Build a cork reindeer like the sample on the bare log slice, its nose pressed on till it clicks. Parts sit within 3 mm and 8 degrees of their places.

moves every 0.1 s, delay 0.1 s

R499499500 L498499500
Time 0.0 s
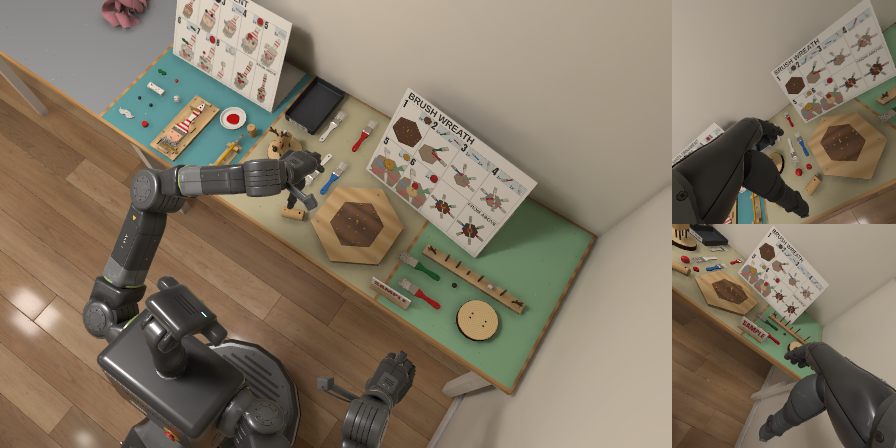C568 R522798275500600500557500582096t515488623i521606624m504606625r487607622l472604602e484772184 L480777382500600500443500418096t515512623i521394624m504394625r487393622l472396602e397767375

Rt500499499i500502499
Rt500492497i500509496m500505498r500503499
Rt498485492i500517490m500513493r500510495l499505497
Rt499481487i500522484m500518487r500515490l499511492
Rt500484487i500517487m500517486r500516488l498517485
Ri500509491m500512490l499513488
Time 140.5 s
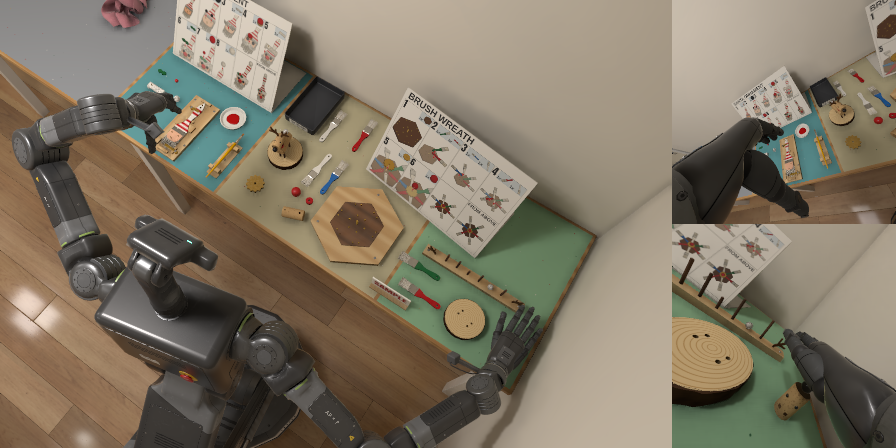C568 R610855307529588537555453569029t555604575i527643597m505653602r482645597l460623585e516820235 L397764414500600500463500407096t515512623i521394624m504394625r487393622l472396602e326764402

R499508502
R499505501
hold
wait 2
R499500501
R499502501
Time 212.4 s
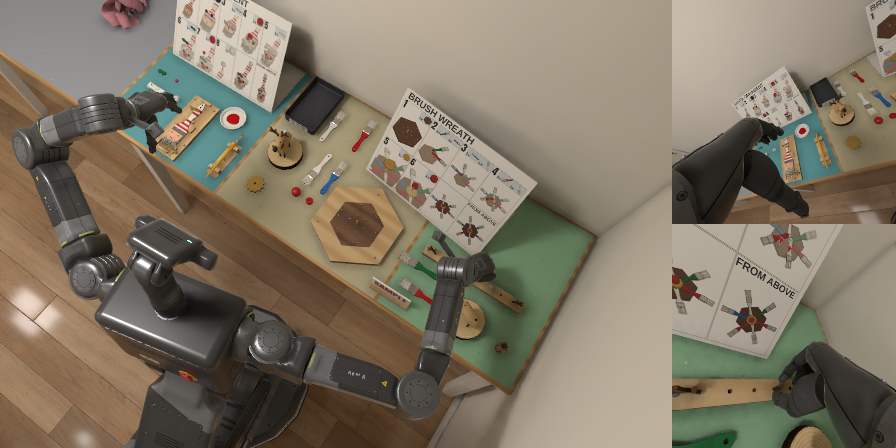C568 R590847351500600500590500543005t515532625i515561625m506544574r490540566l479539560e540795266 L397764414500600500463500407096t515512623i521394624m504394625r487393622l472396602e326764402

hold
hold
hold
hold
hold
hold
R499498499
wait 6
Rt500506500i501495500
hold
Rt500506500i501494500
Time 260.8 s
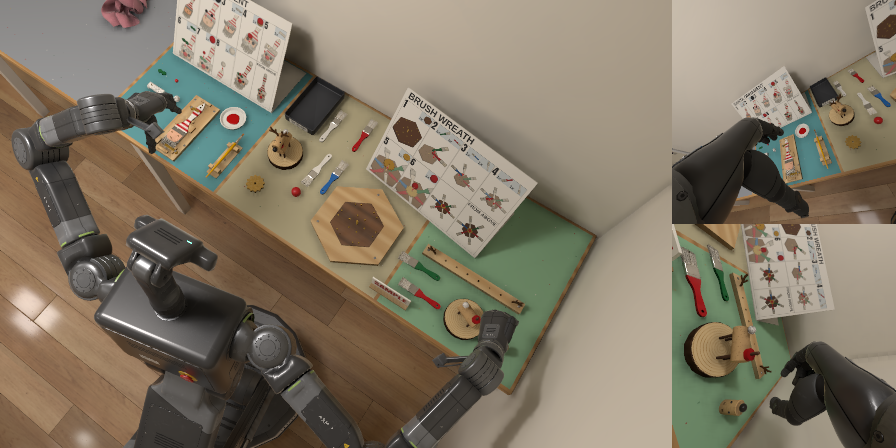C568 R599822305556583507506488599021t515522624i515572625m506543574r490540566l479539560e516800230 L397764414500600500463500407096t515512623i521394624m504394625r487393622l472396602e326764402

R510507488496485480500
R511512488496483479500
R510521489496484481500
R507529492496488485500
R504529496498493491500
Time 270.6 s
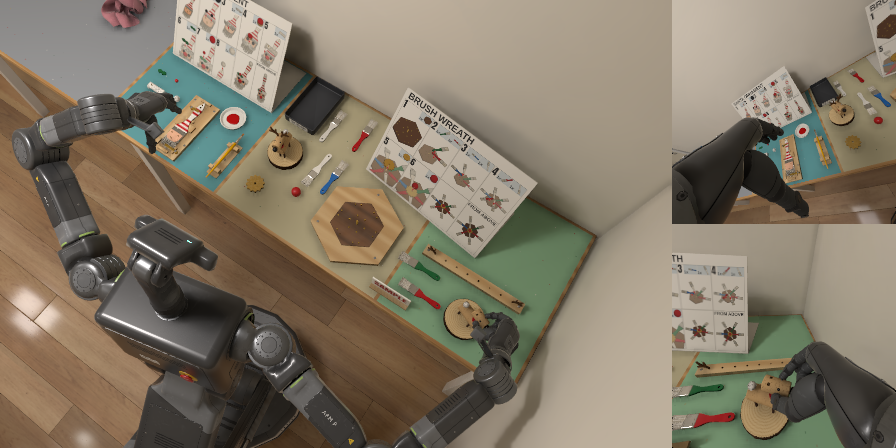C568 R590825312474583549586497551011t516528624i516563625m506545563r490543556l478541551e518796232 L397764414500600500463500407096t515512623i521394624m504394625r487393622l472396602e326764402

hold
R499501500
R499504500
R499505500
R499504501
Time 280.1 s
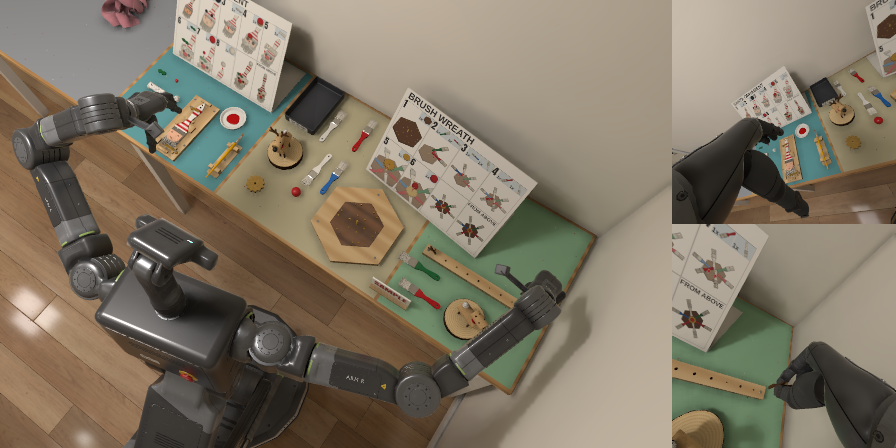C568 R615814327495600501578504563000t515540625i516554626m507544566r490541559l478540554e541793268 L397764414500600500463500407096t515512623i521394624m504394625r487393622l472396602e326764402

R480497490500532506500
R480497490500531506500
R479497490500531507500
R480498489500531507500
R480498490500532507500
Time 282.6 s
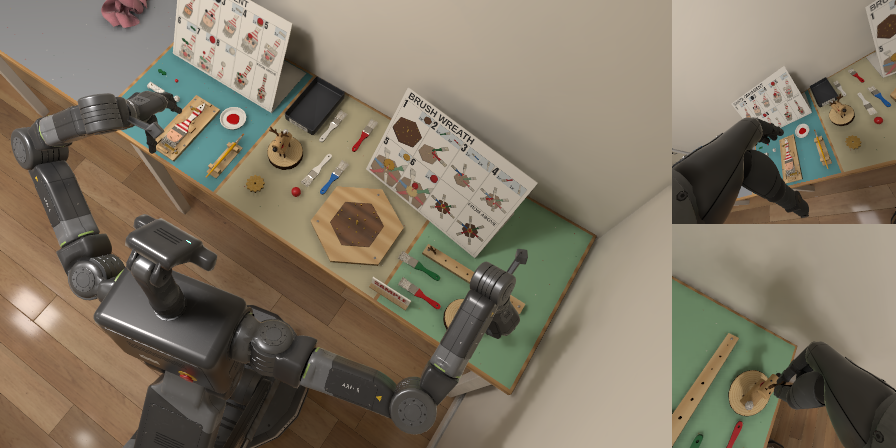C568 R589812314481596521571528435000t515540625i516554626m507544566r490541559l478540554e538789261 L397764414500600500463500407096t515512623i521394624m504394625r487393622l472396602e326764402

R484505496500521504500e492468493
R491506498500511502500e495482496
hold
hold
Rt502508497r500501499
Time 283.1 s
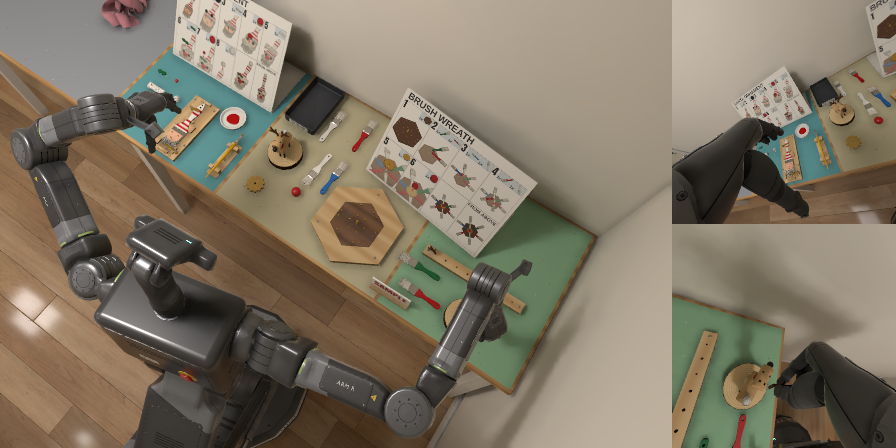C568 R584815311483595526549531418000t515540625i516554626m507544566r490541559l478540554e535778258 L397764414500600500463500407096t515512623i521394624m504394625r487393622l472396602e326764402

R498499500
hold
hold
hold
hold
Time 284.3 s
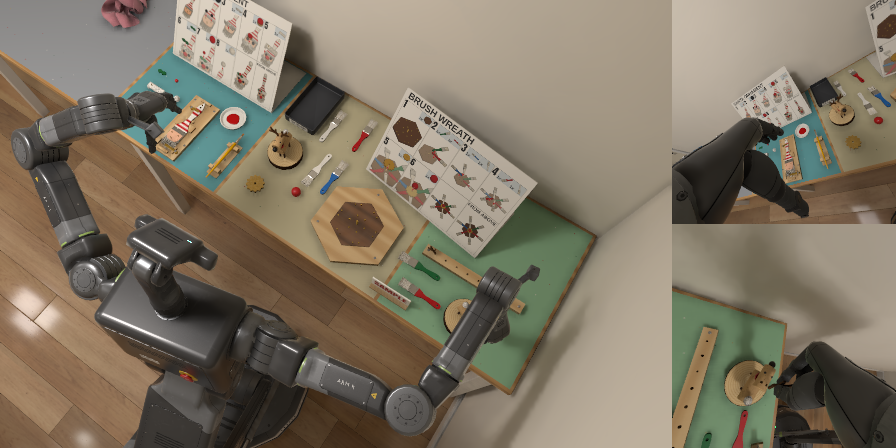C568 R585816311476592531544539419000t516540625i516554626m507544566r490542559l478540554e535777258 L397764414500600500463500407096t515512623i521394624m504394625r487393622l472396602e326764402

R500502500
R499501500e498493500
Re498493500
R500500500
Re499493502
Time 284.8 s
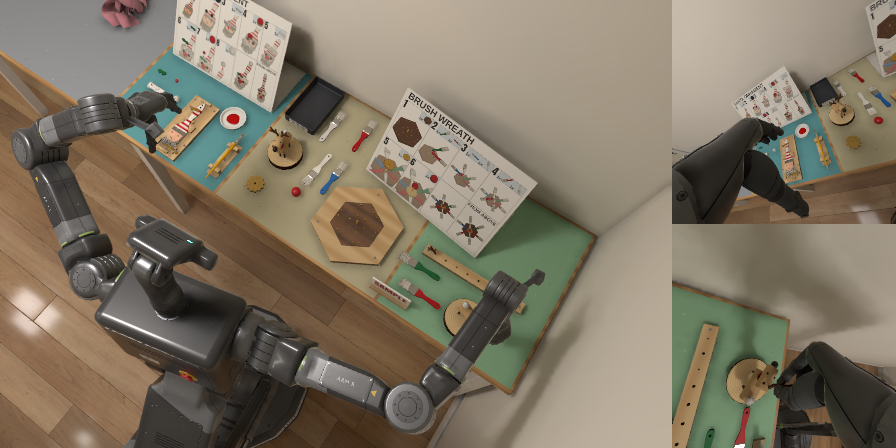C568 R586818312473590534542543420000t516540625i516554626m507544566r490542559l478540554e534774259 L397764414500600500463500407096t515512623i521394624m504394625r487393622l472396602e326764402

R501500500499500499500
R500499499498500498500e497488502
R498498501495501494500e496483503
R496497502492502491500
R495497504488502488500
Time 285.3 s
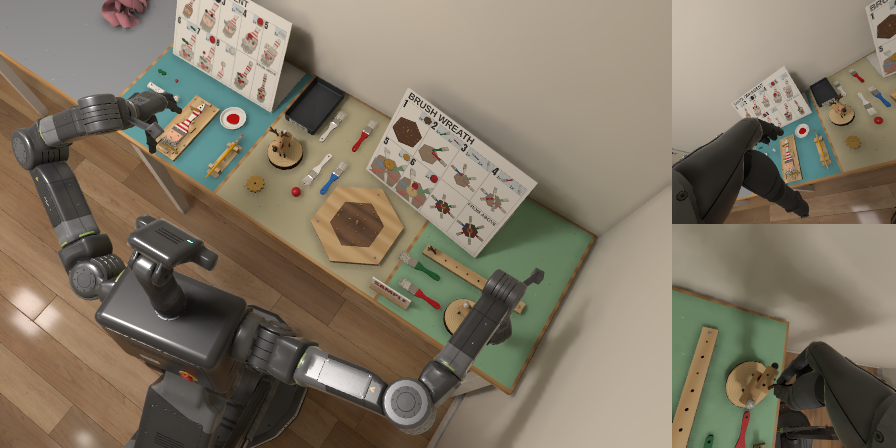C568 R587819311476592531543538418000t516540625i516554626m507544566r490542559l478540554e533769260 L397764414500600500463500407096t515512623i521394624m504394625r487393622l472396602e326764402

R494498505487502487500t501507498e496478512
R494498506486501487500e494472517
R494498505487501489500e495475519
R495499504490500492500
R497499502494500496500
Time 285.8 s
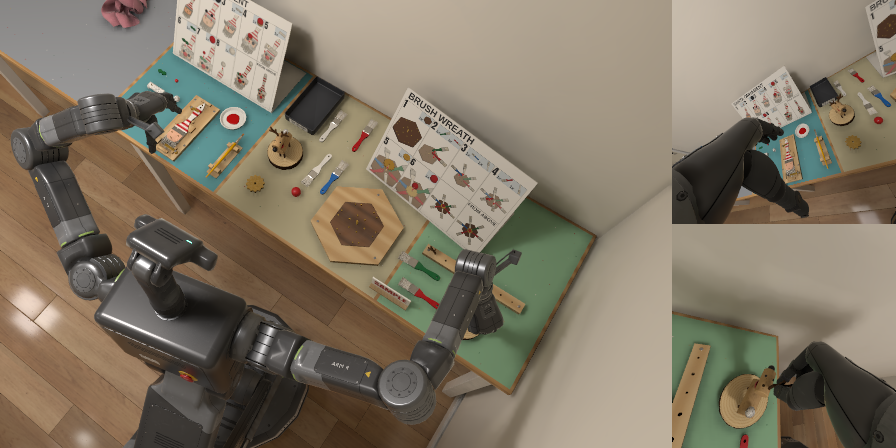C568 R585818313497600509546509412000t515540625i516554626m507544566r490542559l478540554e531758266 L397764414500600500463500407096t515512623i521394624m504394625r487393622l472396602e326764402

R497499500
hold
R498499500
R498499500500500499500
hold
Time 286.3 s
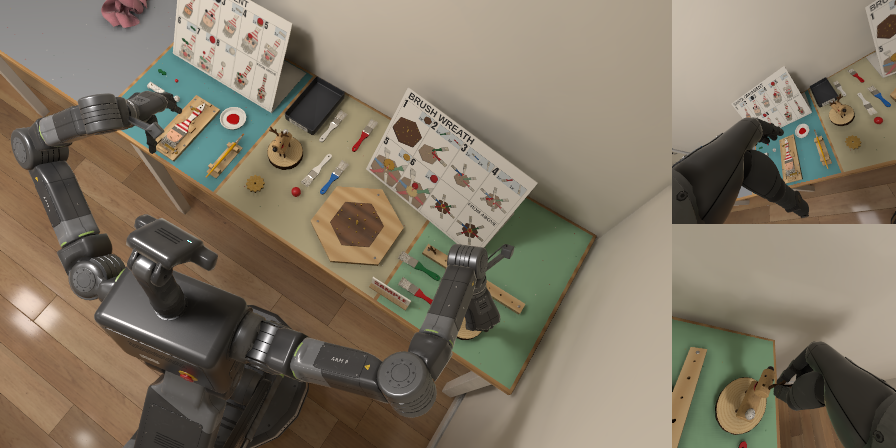C568 R584819313501600504546503411000t515540625i516554626m507544566r490542559l478540554e531756268 L397764414500600500463500407096t515512623i521394624m504394625r487393622l472396602e326764402

hold
R499500500
R498501501
R498502501
R498502501
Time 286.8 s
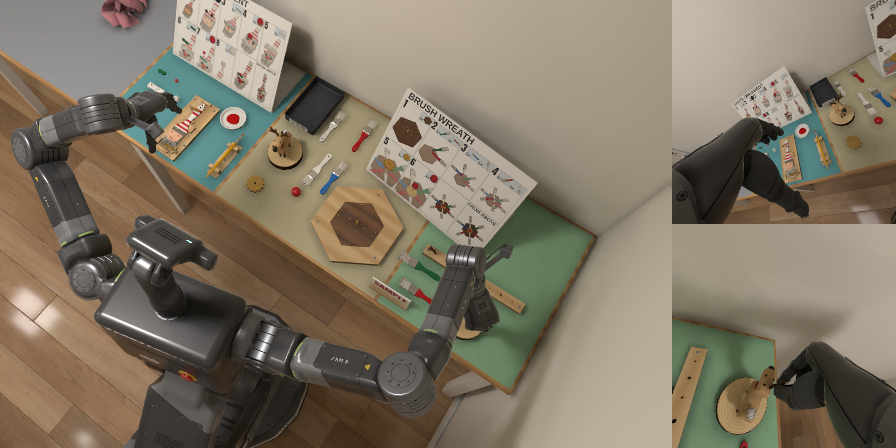C568 R584819314501600504546503411000t515540625i516554626m507544566r490542559l478540554e531757269 L397764414500600500463500407096t515512623i521394624m504394625r487393622l472396602e326764402

hold
hold
hold
hold
Rt501504499i501496499
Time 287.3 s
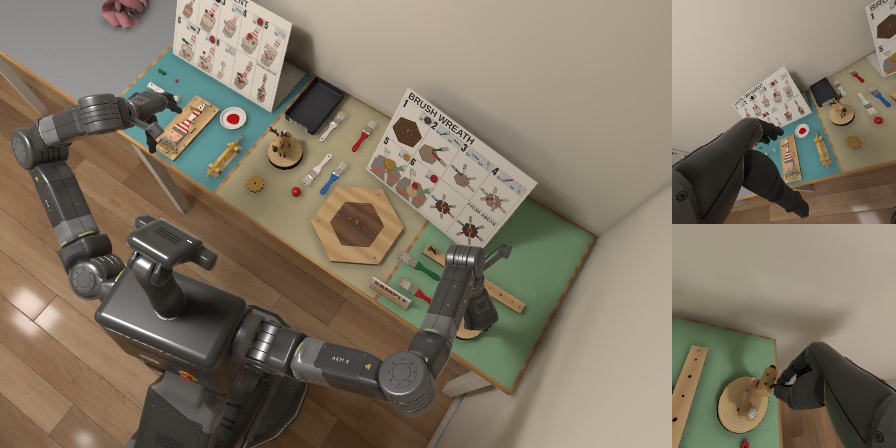C568 R584820314501600504546503411000t515540625i516554626m507544566r490542559l478540554e531757269 L397764414500600500463500407096t515512623i521394624m504394625r487393622l472396602e326764402

Rt500501500i500499500
Rt500499500i500501500
Rt500498500i500501500
Rt500498500i500502500
Rt500498499i499505500
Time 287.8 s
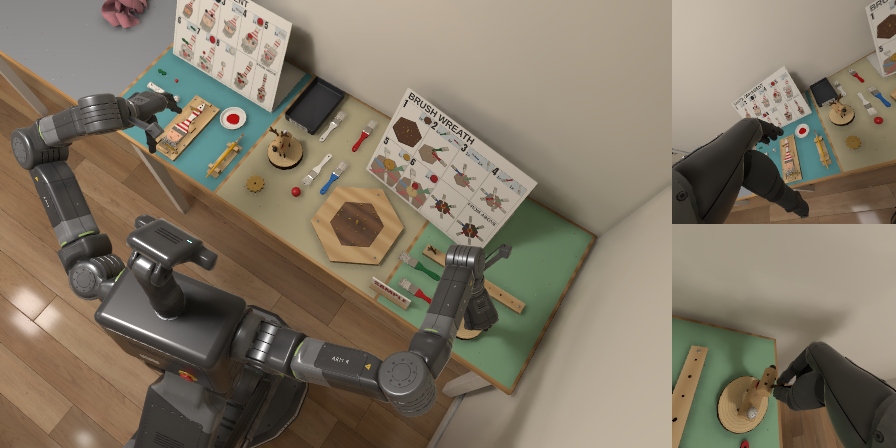C568 R584820314501600504546503411000t515538625i516554626m507544566r490542559l478540554e531757269 L397764414500600500463500407096t515512623i521394624m504394625r487393622l472396602e326764402

Rt500494499i498513500m500500503r500500502l500500502
Ri498515499m500500505l500500503
Rt500497500i499505498m500500506l500500503
Rt500501500i500499499m500500504r500500502
Ri500496500l500500502
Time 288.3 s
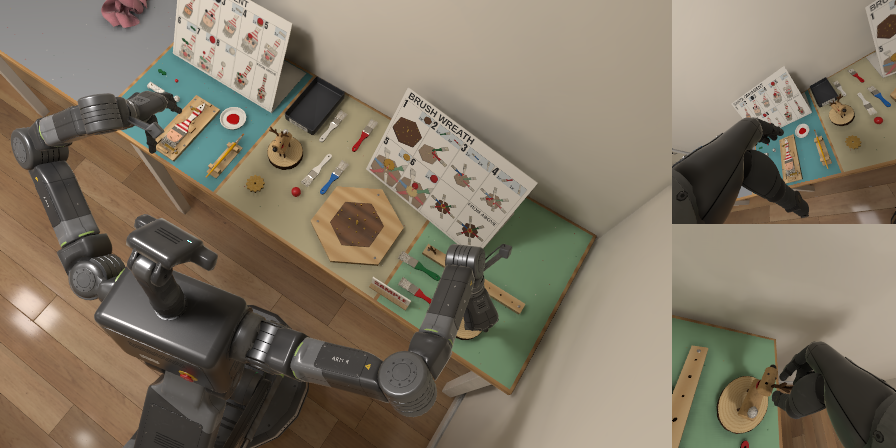C568 R584820314501600504546503411008t515531624i515565625m507544571r490542561l478540556e531757269 L397764414500600500463500407096t515512623i521394624m504394625r487393622l472396602e326764402

Ri500497500m500500502r500500502
Rr500500502
Rr500500502l501500501
R499492500
R499482500r500499501l501499501
R497473505498494500500r500499501
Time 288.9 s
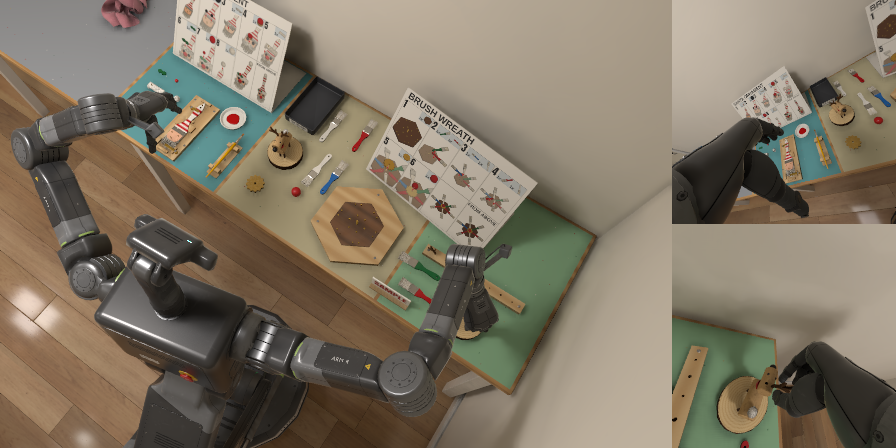C568 R584819314501600504546503411004t515533624i515561625m507543574r490542564l479540559e531757269 L397764414500600500463500407096t515512623i521394624m504394625r487393622l472396602e326764402

R494471514496485500500r500499501
R491477523495476500500r500499501
R490488527494471500500
R490496529493469500500
R489499529493468500500
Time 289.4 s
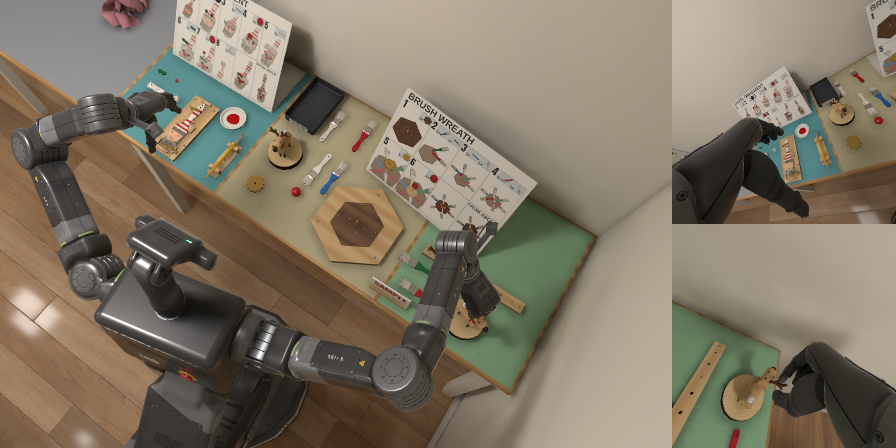C568 R582809322501600497570497429004t515533624i515561625m507543574r490540566l479539559e528751271 L397764414500600500463500407096t515512623i521394624m504394625r487393622l472396602e326764402

R489499529494468500500
R489498528494468500500
R488499529493468500500e498496504
R488499529494469499500
R488499529494469500500
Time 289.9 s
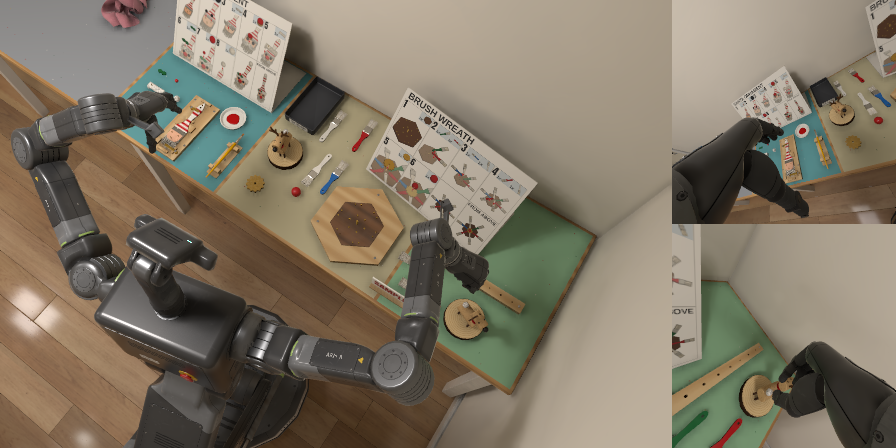C568 R577809335505599487596492473004t515533624i515561625m507543574r490540566l479539559e528750273 L397764414500600500463500407096t515512623i521394624m504394625r487393622l472396602e326764402

R489498528494469500500
R489499527494469500500
R489499528494468500500
R488499528493468500500
R488499528494468500500
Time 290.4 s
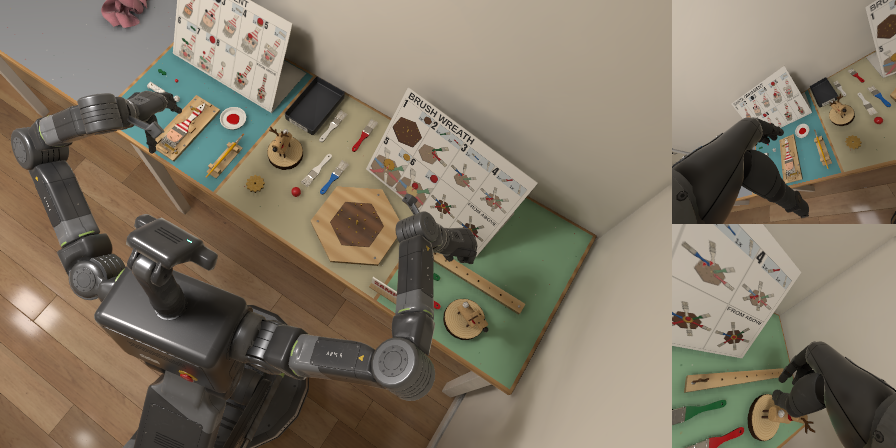C568 R572809351515597480594492534004t515533624i515561625m507543574r490540566l479539559e529750275 L397764414500600500463500407096t515512623i521394624m504394625r487393622l472396602e326764402

R489503527494469500500
R490508526494470500500
R491516521495475500500
R493521515497483500500
R496525507499491500500
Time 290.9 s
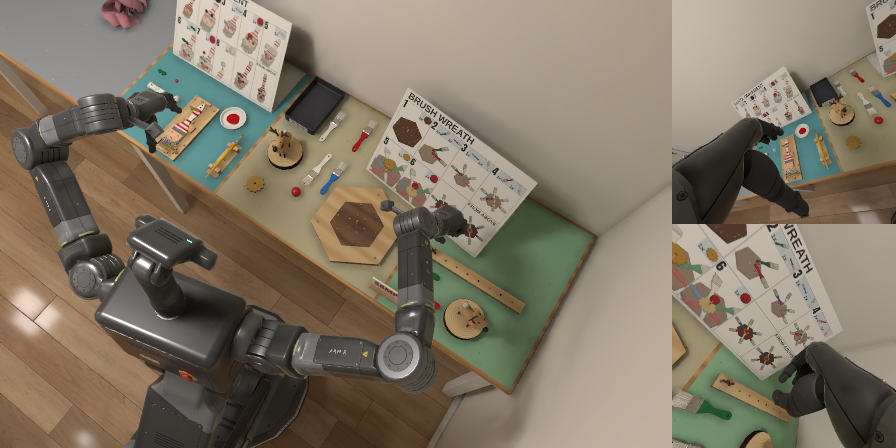C568 R567812365527594479564499577004t515533624i515561625m507543574r490540566l479539559e532753278 L397764414500600500463500407096t515512623i521394624m504394625r487393622l472396602e326764402

R498525502500496500500
R499525499
R499525499
R499525499e504506506
R499525499
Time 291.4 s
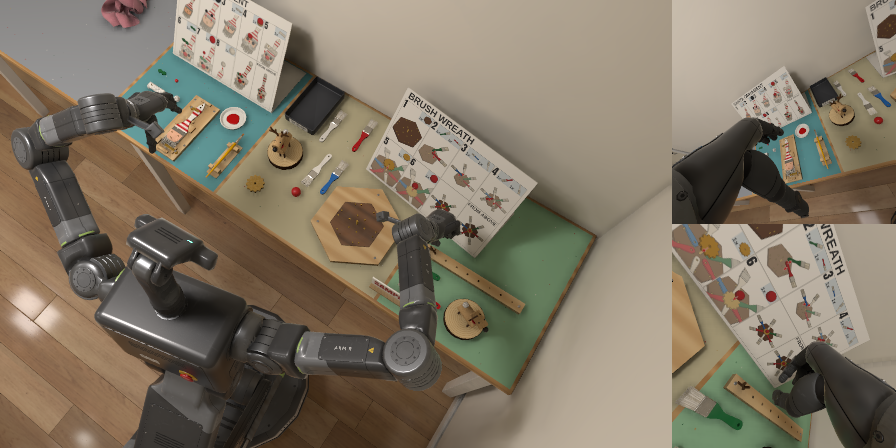C568 R567826367528594480557500582004t515533624i515561625m507543574r490540566l479539559e535758280 L397764414500600500463500407096t515512623i521394624m504394625r487393622l472396602e326764402

R499524499
R498525499
R499523500
R499524500
R499523499
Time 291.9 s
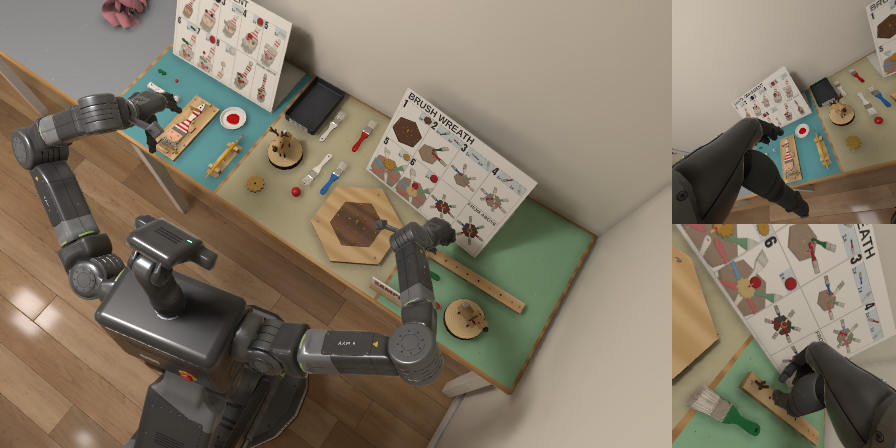C568 R567839367528594480557500582004t515533624i515561625m507543574r490540566l479539559e537762283 L397764414500600500463500407096t515512623i521394624m504394625r487393622l472396602e326764402

R499520499
R499514499
R499506500
hold
hold
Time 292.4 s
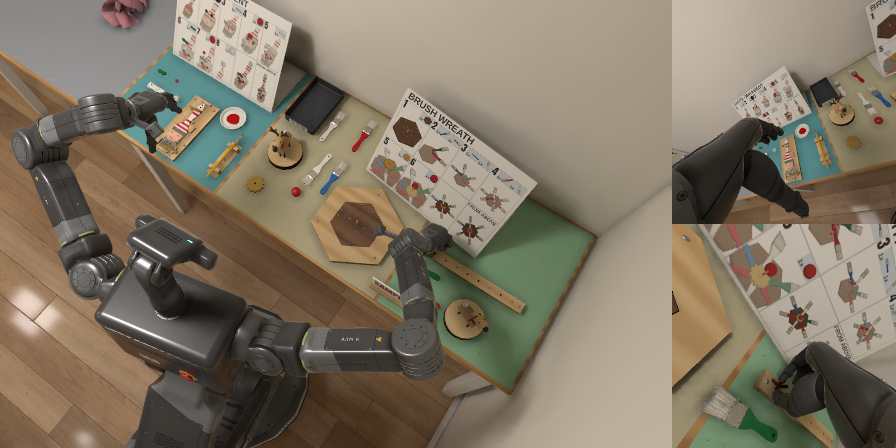C568 R567848367528594480557500582004t515533624i515561625m507543574r490540566l479539559e538766286 L397764414500600500463500407096t515512623i521394624m504394625r487393622l472396602e326764402

R499498499
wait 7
R500499500
hold
hold
hold
Rt500505500i501496500
hold
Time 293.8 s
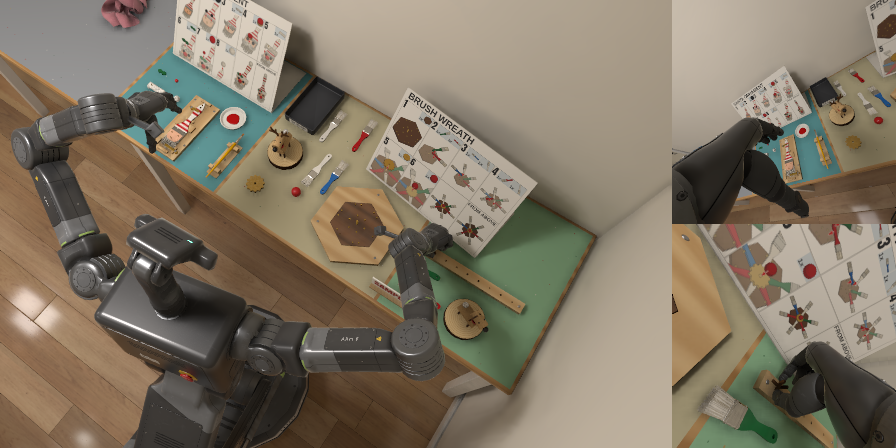C568 R567848367528594481557500582004t515533624i515561625m507543574r490540566l479539559e539766286 L397764414500600500463500407096t515512623i521394624m504394625r487393622l472396602e326764402

Rt500505500i501495500
Rt500504500i500495500
Rt500504500i500495500
Rt500501500i500496500
Rt501505498i501496498m500500499r500500499
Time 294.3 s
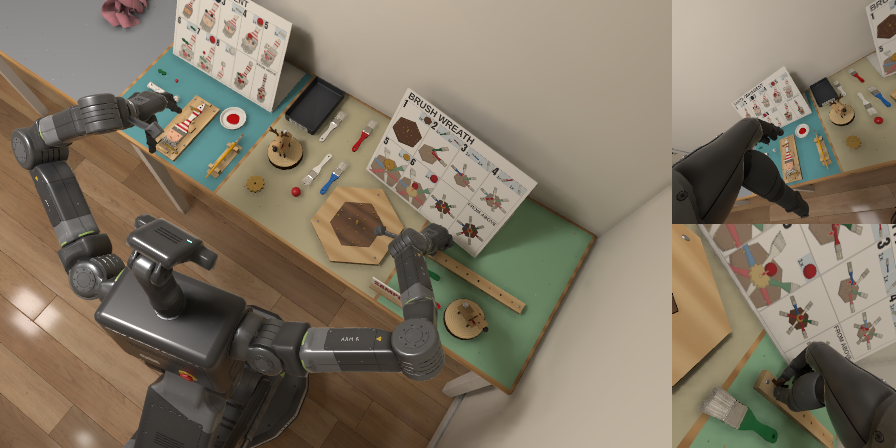C568 R567848367528594481557500582000t515538625i516555626m507543574r490540566l479539559e539766286 L397764414500600500463500407096t515512623i521394624m504394625r487393622l472396602e326764402

Rt501506497i501495497m500500497r500500497l500500497
Rt500509498i501493498
R499498499t500508498m500500497r500500497
Ri501493498m500500497r500500497l501501498
Rm500500497l501501498
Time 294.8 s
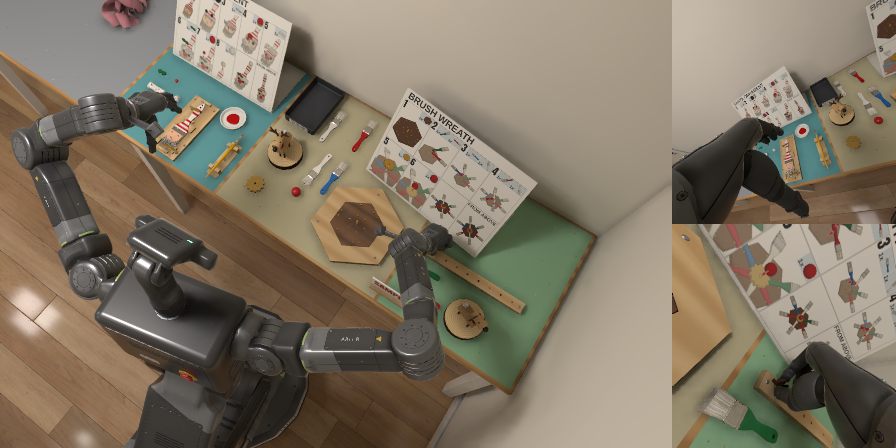C568 R567848367528594481557500582000t515539625i516554626m507543571r490540562l479539557e539766286 L397764414500600500463500407096t515512623i521394624m504394625r487393622l472396602e326764402

hold
R499497499m500500498r500501499l500501498
R499490499
R499481500
R499475500t501507498m500501499r499501499
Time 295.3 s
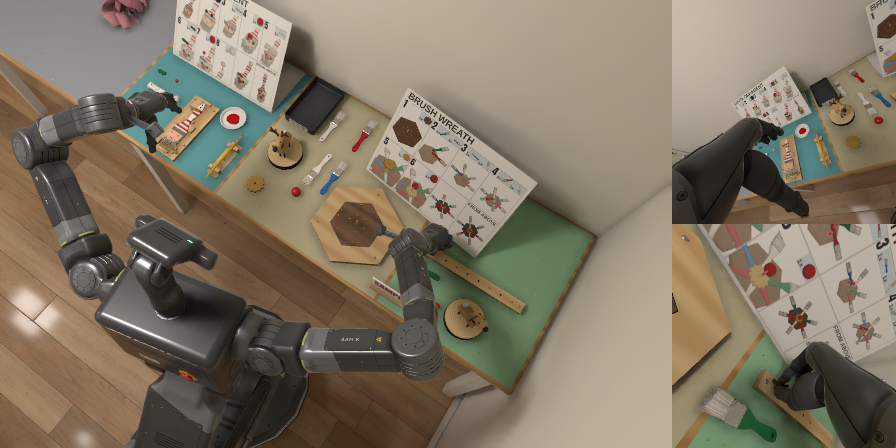C568 R567848367528594481557500582000t515539625i516554626m507544567r491541560l479541554e538765285 L397764414500600500463500407096t515512623i521394624m504394625r487393622l472396602e326764402

R499473499
R499473499
R499473500
R499473500
R499472499
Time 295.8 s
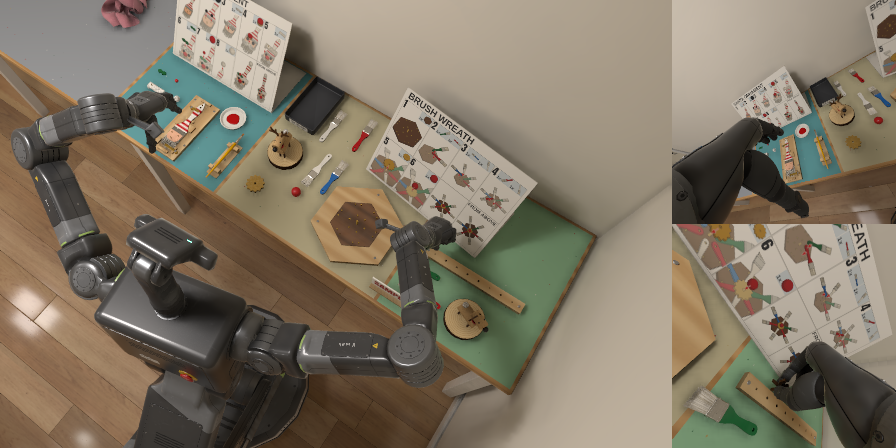C568 R567835367528594481557500582000t515539625i516554626m507544566r490542559l479541553e536761282 L397764414500600500463500407096t515512623i521394624m504394625r487393622l472396602e326764402

R499472499
R499473499e493488497
R499473500
R499472500
R499471499500501500500
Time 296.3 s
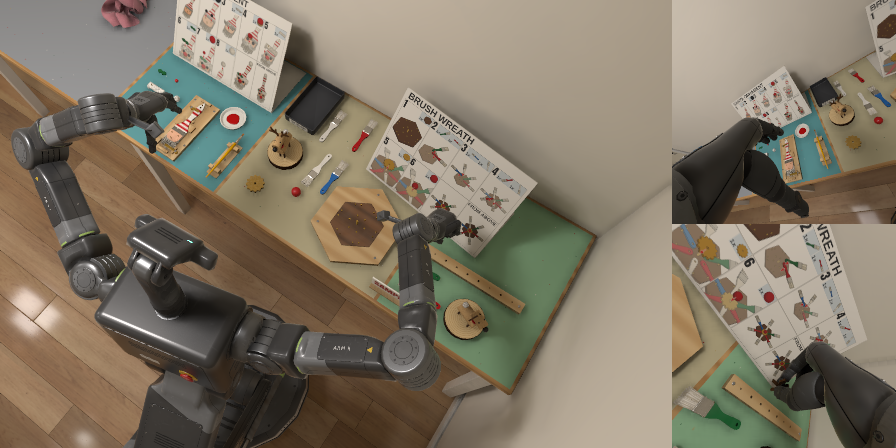C568 R567823367528594481557500582000t515539625i516554626m507544566r490542559l479541553e533756280 L397764414500600500463500407096t515512623i521394624m504394625r487393622l472396602e326764402

R500471496500504501500
R504472489500511503500
R509474482501519504500
R512482475501525506500
R514490471501529507500
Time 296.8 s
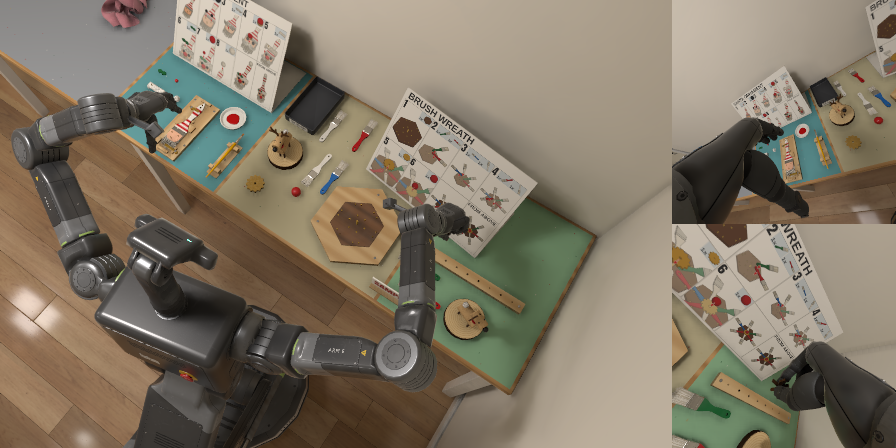C568 R568809364524595478565501576000t515539625i516554626m507544566r490542559l479541553e530751278 L397764414500600500463500407096t515512623i521394624m504394625r487393622l472396602e326764402

R515496469501531508500
R515498469501532507500
R515499468501532507500
R515498469501531507500
R515499468501531507500
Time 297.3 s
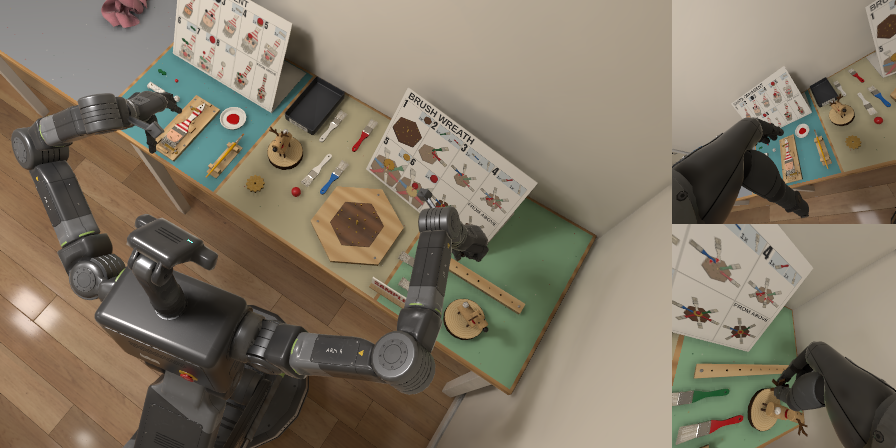C568 R576806348496597476595511528000t515539625i516554626m507544566r490542559l479541553e529749277 L397764414500600500463500407096t515512623i521394624m504394625r487393622l472396602e326764402

R515499468500531507500
R514499468500531507500
R514498468501531507500e501500503
R514499467501532508500
R514499467501531507500
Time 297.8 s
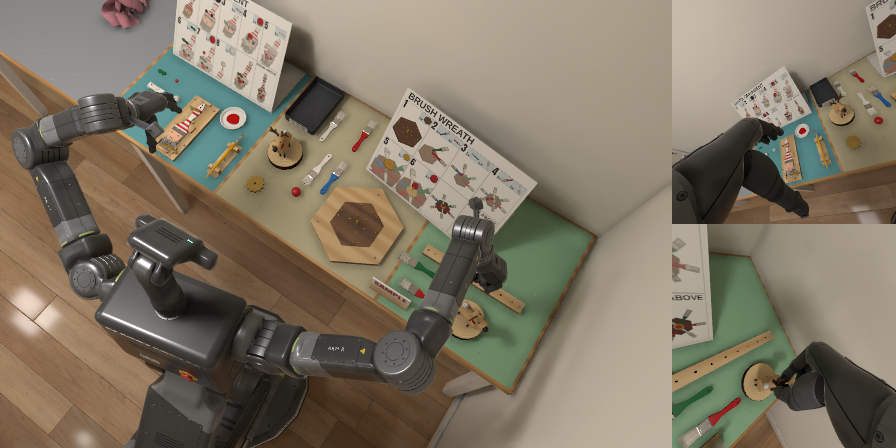C568 R583806332472595487594524475000t515539625i516554626m507544566r490542559l479541553e530750278 L397764414500600500463500407096t515512623i521394624m504394625r487393622l472396602e326764402

R514500467501531507500
R513500467501531507500
R512504467501530507500
R511511469501528507500
R507516479500519505500
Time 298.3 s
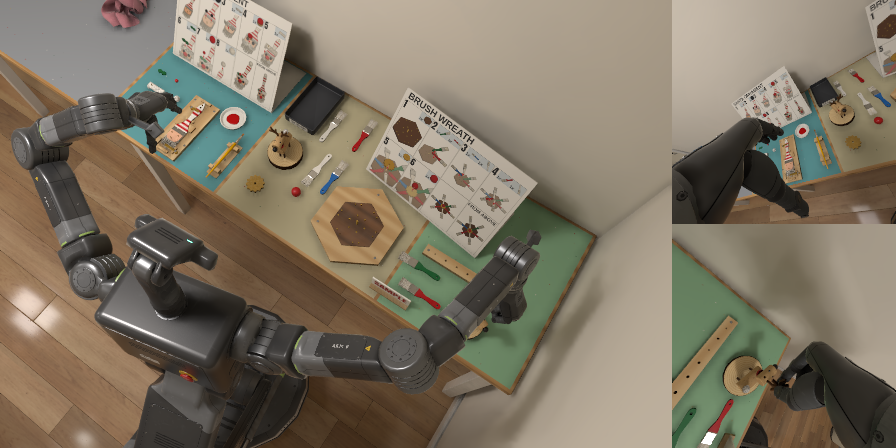C568 R590807316458591509563536431000t515539625i516554626m507544566r490542559l479541553e532755279 L397764414500600500463500407096t515512623i521394624m504394625r487393622l472396602e326764402

R503519489500510502500
R500512497500504500500
R499504499500501500500
R499498500
hold
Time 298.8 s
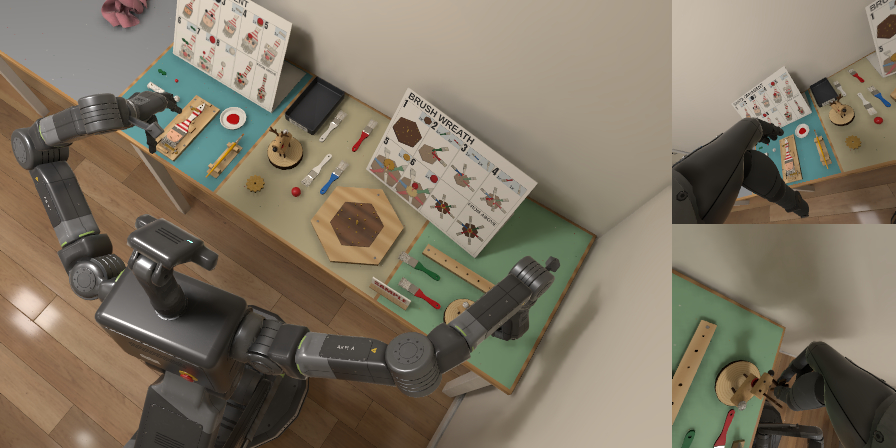C568 R592814311457588518547539421000t515539625i516554626m507544566r490542559l479541553e535759278 L397764414500600500463500407096t515512623i521394624m504394625r487393622l472396602e326764402

hold
hold
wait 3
R497502502502503499500
R496505505505505498500
R496507506506506498500
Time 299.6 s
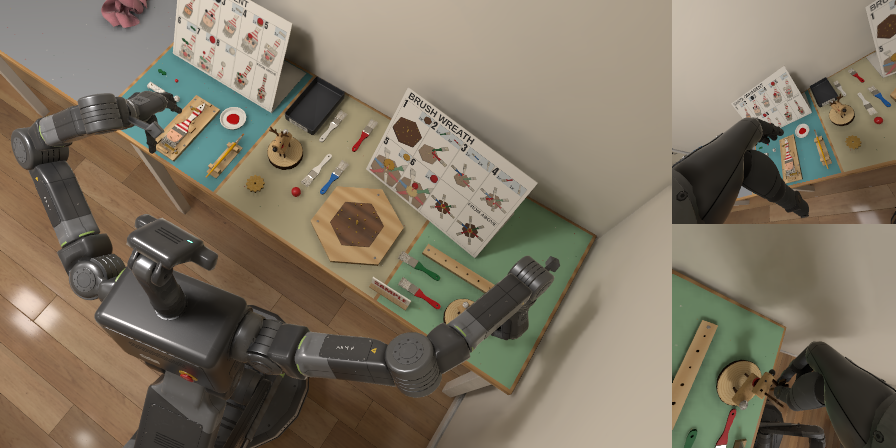C568 R592815312458588520545540420000t515539625i516554626m507544566r490542559l479541553e535760278 L397764414500600500463500407096t515512623i521394624m504394625r487393622l472396602e326764402

R496506504505506498500
R497504503
R498503501
hold
R499501499
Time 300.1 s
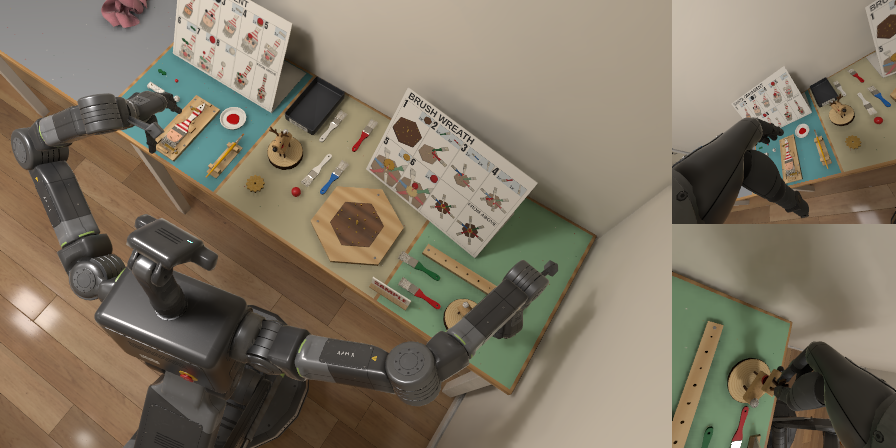C568 R591818314461588528541543420000t515539625i516554626m507544566r490542559l479541553e535762274 L397764414500600500463500407096t515512623i521394624m504394625r487393622l472396602e326764402

R498500499
hold
R498499498
R498499498498500499500
R498498500493500498500
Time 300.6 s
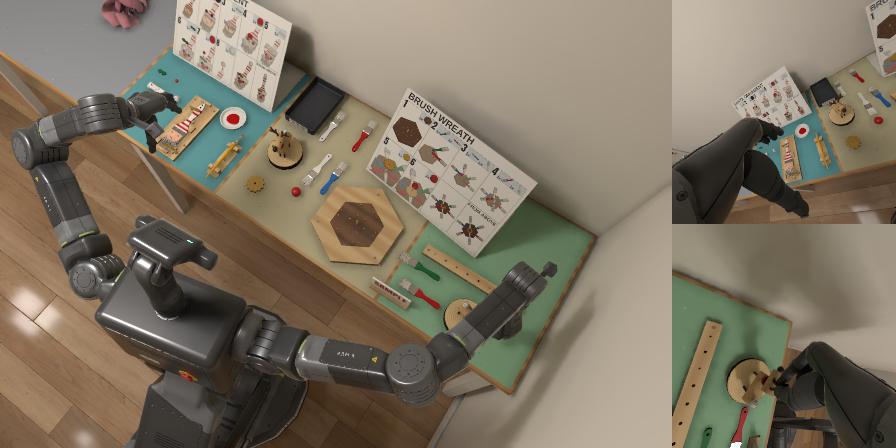C568 R591818314461588527541543420000t515539625i516554626m507544566r490542559l479541553e535762273 L397764414500600500463500407096t515512623i521394624m504394625r487393622l472396602e326764402

R498497503488499497500t502507498
R497497506483499496500
R497498507481499495500
R497498508481499494500
R497498507484500494500
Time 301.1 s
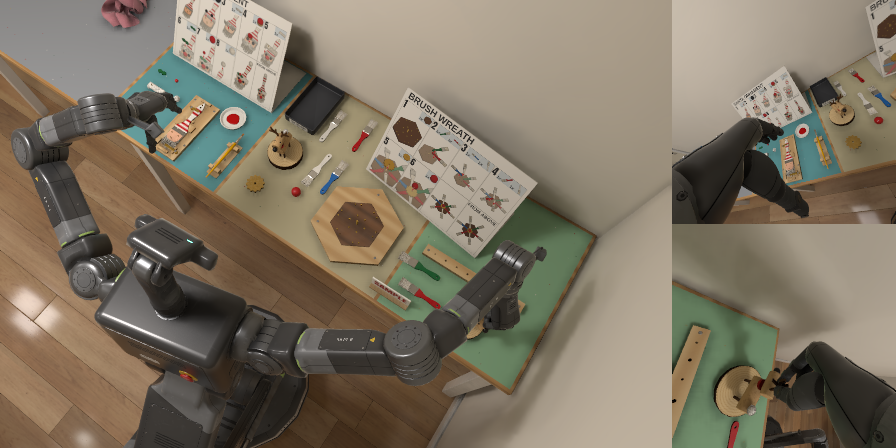C568 R590818315467594503544519412000t515539625i516554626m507544566r490542559l479541553e534757283 L397764414500600500463500407096t515512623i521394624m504394625r487393622l472396602e326764402

R497499505489500495500
R497499502494500497500
R498499501497500498500
hold
hold
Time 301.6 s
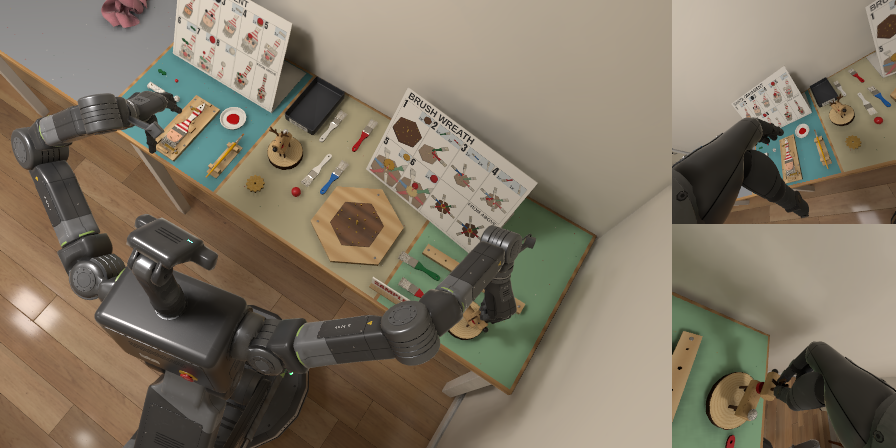C568 R590819316473596489545503411000t515539625i516554626m507544566r490542559l479541553e533755292 L397764414500600500463500407096t515512623i521394624m504394625r487393622l472396602e326764402

R499498500
hold
hold
hold
R499500500e499498503
R499501500
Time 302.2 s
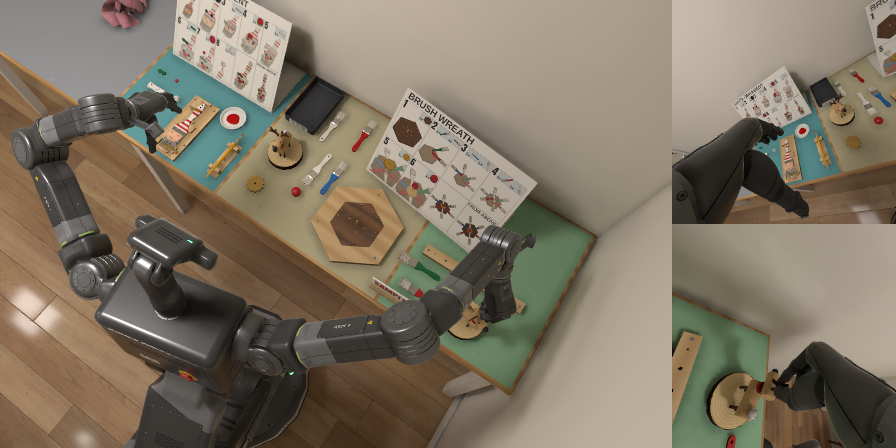C568 R590819317473596489545503411000t515539625i516554626m507544566r490542559l479541553e533755292 L397764414500600500463500407096t515512623i521394624m504394625r487393622l472396602e326764402

R499502500
R499502500
hold
hold
hold
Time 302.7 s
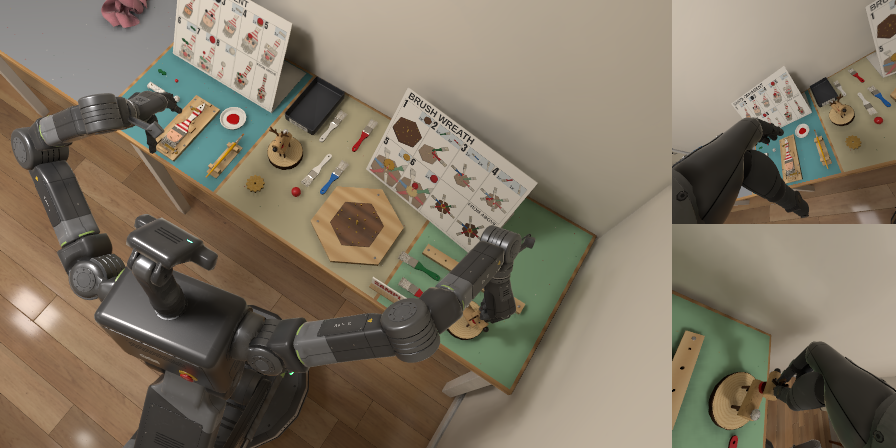C568 R590820317473596489545503411000t515539625i516554626m507544566r490542559l479541553e534754293 L397764414500600500463500407096t515512623i521394624m504394625r487393622l472396602e326764402

hold
R499499501498498501500
R499500502495495501500
R499499502
hold
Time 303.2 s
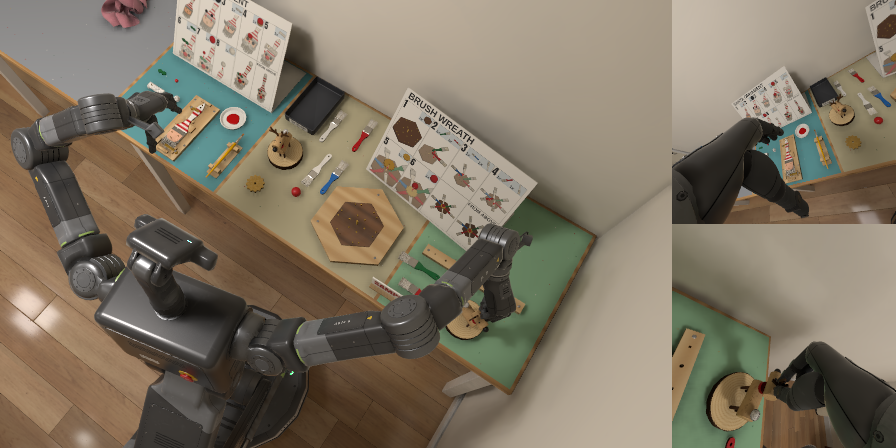C568 R590820317472595486548500412000t515539625i516554626m507544566r490542559l479541553e534755295 L397764414500600500463500407096t515512623i521394624m504394625r487393622l472396602e326764402

R498498500500500500500
hold
hold
hold
hold
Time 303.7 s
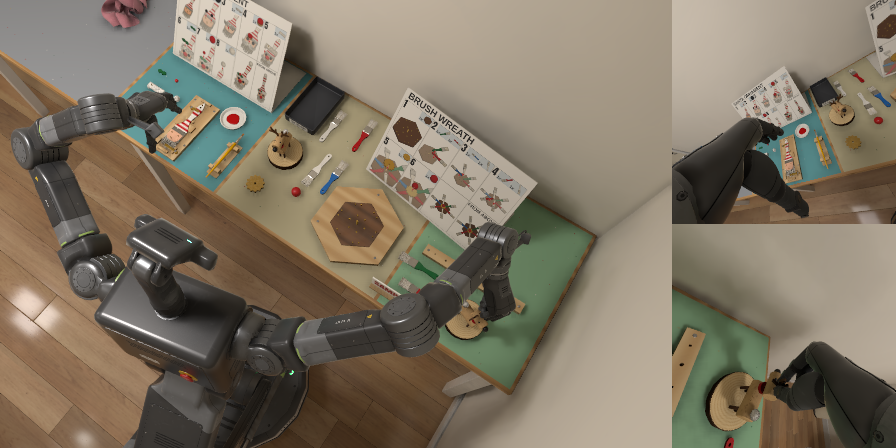C568 R590820318472595484549499413000t515539625i516554626m507544566r490542559l479541553e533754296 L397764414500600500463500407096t515512623i521394624m504394625r487393622l472396602e326764402

Rt501503499i501496499
Rt500501500i500499500
Rt500499500i500501500
Rt500498500i500501500
Rt500498500i500502500
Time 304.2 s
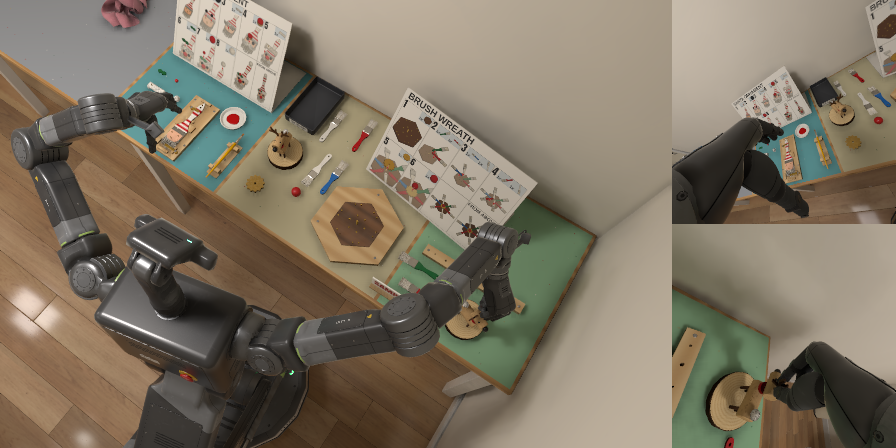C568 R590820318472595484549499413000t515538625i516555626m507544566r490542559l479541553e533754296 L397764414500600500463500407096t515512623i521394624m504394625r487393622l472396602e326764402

Rt500497500i499503500
Rt500493499i499508499m500499503r500500502l500499502
Ri499506499m500501503l500500503
Rt500496500m500501504
Rm500500502r500500502l500500502
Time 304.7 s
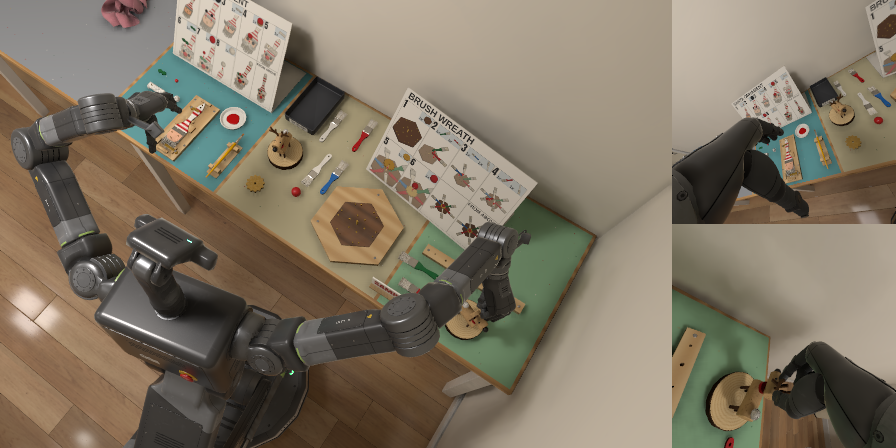C568 R590820318472595484549499413007t515531624i515562625m507545569r490541561l478541555e533754296 L397764414500600500463500407096t515512623i521394624m504394625r487393622l472396602e326764402

Rm499500502
Rm499500502r500500502l500500502
Rr500500502
Rr500500502l500500501
R499493499m500499501l500499501
R499483499r500499501
R499475498502496499500m500499501r500499501
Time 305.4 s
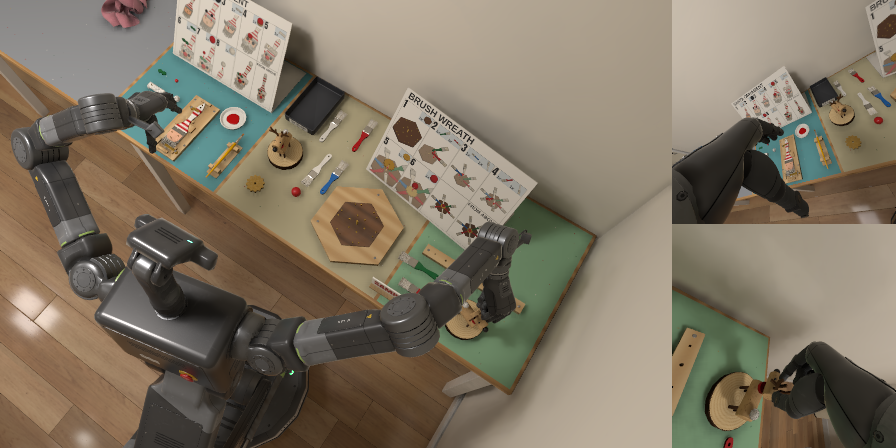C568 R590819317472595484549499413008t515530625i515563625m506544573r490541565l478540559e533754296 L397764414500600500463500407096t515512623i521394624m504394625r487393622l472396602e326764402

R499473497505489499500m500500501l501499501
R499477495508482498500m500500501r500500501
R499485493511477497500
R499492491513474497500
R500495492513472497500e490505445
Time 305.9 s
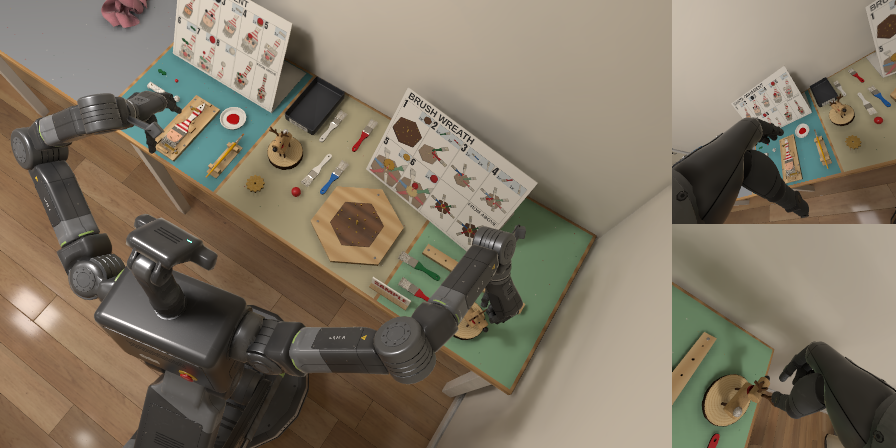C568 R590809316479597490570507429008t515530625i515563625m506544574r490540566l479539560e530749283 L397764414500600500463500407096t515512623i521394624m504394625r487393622l472396602e326764402

R500496492513472496500e489509449
R500496493513473496500
R499496492513473497500
R500497492513473497500
R500498492513472496500
